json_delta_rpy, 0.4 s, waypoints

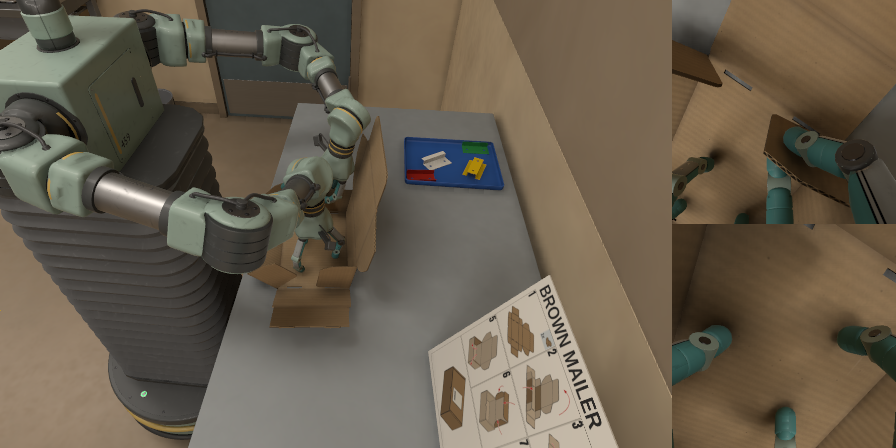R 462 -34 17, 0 0 -100, -100 -7 0, 85, tips 0 -51 147, 44 26 146, -42 26 146. L 476 119 64, -22 -1 -97, 36 93 -9, 68, tips 0 9 147, 96 -56 128, -2 -6 145. Base. Camera 582 -693 802, -7 70 -72, 99 10 0

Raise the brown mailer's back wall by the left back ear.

{"right": {"position": {"x": 0.1, "y": -1.1, "z": -9.7}, "rotation": {"roll": 0.1, "pitch": -0.3, "yaw": 0.0}, "grip": 0.67, "thumb": {"thumb_x": 0.0, "thumb_y": -5.1, "thumb_z": -0.1}, "index": {"index_x": 4.3, "index_y": 1.4, "index_z": 1.0}, "middle": {"middle_x": -5.9, "middle_y": 2.2, "middle_z": 1.0}}, "left": {"position": {"x": -1.1, "y": -0.1, "z": -5.7}, "rotation": {"roll": 0.0, "pitch": 0.8, "yaw": 0.5}, "grip": 0.37, "thumb": {"thumb_x": 0.0, "thumb_y": -10.5, "thumb_z": -5.4}, "index": {"index_x": 1.9, "index_y": -1.3, "index_z": -1.3}, "middle": {"middle_x": 6.5, "middle_y": 8.8, "middle_z": -4.7}}, "base": {"forward": 0.1, "left": 0.0, "turn_left": 0.0}}
